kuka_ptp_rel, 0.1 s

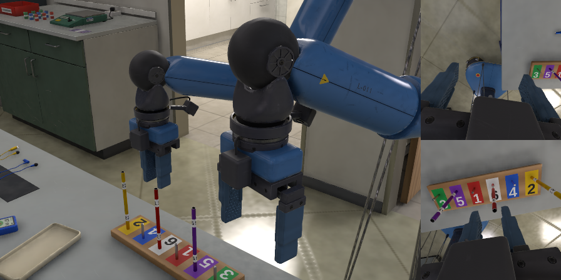R joints 9 22 83 0 -106 -20, 561 -292 198, 0 1 -100, 20 -98 -1, 32. L joints -12 40 75 0 -115 12, 632 96 318, 0 0 -100, 0 -100 0, 94. Torso joints 831. Base. Camera 970 477 669, -53 -75 -41, -81 58 -1

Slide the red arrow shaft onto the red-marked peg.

R: PTP_REL {A1 0.03, A2 0.03, A3 -0.07, A4 0.01, A5 0.03, A6 -0.02}
L: PTP_REL {A1 -0.02, A2 0.03, A3 -0.07, A4 -0.01, A5 0.03, A6 0.02}
